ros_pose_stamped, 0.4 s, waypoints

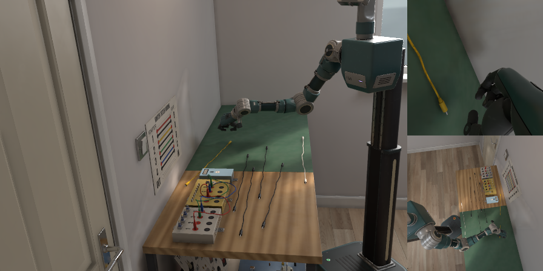R 495 -547 82, -30 -49 -82, 86 -52 0, 10, tips 17 29 106, 18 65 108, 7 43 74, -10 40 66, -22 39 59. Base. Camera 1282 1452 851, -28 -89 -34, -94 33 -8
pose: {position: {x: 0.4954, y: -0.5466, z: 0.0822}, orientation: {x: 0.829, y: 0.469, z: -0.265, w: 0.148}}
gripper: {position: 0.0097}
thumb: {thumb_x: 0.0172, thumb_y: 0.0295, thumb_z: 0.1063}
index: {index_x: 0.0175, index_y: 0.0648, index_z: 0.1076}
middle: {middle_x: 0.0066, middle_y: 0.0435, middle_z: 0.0739}
ring: {ring_x: -0.0098, ring_y: 0.0400, ring_z: 0.0660}
little: {little_x: -0.0218, little_y: 0.0395, little_z: 0.0591}
base: {forward: 0.0000, left: 0.0000, turn_left: 0.000}

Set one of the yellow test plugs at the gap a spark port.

pose: {position: {x: 0.4911, y: -0.5602, z: 0.0751}, orientation: {x: 0.835, y: 0.461, z: -0.264, w: 0.144}}
thumb: {thumb_x: 0.0173, thumb_y: 0.0291, thumb_z: 0.1063}
index: {index_x: 0.0173, index_y: 0.0654, index_z: 0.1077}
middle: {middle_x: 0.0066, middle_y: 0.0438, middle_z: 0.0735}
little: {little_x: -0.0214, little_y: 0.0397, little_z: 0.0584}
